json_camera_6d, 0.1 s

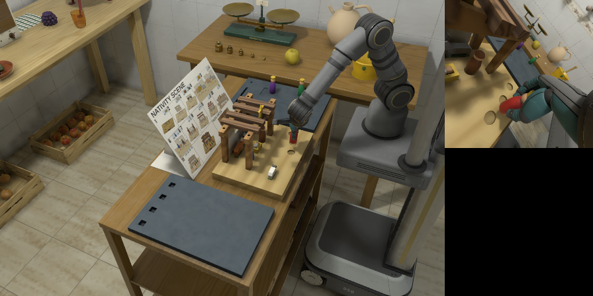R 265 -53 1441, 5 74 67, 20 -67 72, 23, tips 12 21 105, 18 56 105, 3 55 106. Base. Camera 1052, -5 -74 -67
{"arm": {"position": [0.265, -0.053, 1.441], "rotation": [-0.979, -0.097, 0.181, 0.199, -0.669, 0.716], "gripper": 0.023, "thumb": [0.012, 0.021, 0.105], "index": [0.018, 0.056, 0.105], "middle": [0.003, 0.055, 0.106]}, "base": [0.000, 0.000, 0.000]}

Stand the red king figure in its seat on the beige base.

{"arm": {"position": [0.259, -0.020, 1.446], "rotation": [-0.992, -0.050, 0.119, 0.122, -0.672, 0.731], "gripper": 0.008, "thumb": [0.013, 0.026, 0.104], "index": [0.018, 0.053, 0.104], "middle": [0.003, 0.054, 0.105]}, "base": [0.000, 0.000, 0.000]}
